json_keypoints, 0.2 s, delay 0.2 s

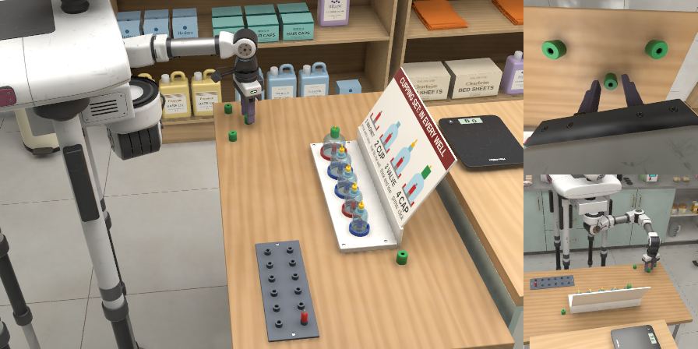R 585 279 26, 0 0 -100, -4 100 0, 38. Base. Camera 163 -1193 991, 24 76 -61, 95 -31 -2
{"arm": {"points": [584.8, 278.8, 146.5, 586.4, 249.9, 26.5, 583.9, 308.1, 26.5]}, "base": [0.0, 0.0, 0.000]}

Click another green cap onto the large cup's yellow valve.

{"arm": {"points": [584.7, 278.3, 139.8, 585.6, 268.4, 19.8, 584.8, 288.6, 19.8]}}
